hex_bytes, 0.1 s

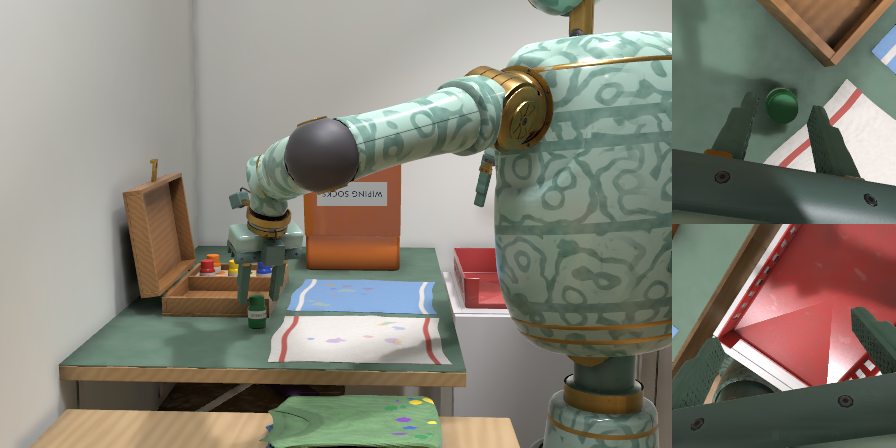R 339 244 1929, -18 97 18, 70 0 71, 110. L -127 342 1464, -15 94 30, 90 0 44, 44. Base. Camera 399, 0 15 99, 100 0 0

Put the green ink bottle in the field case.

80080080080080080000080180780380F807809A09800800800
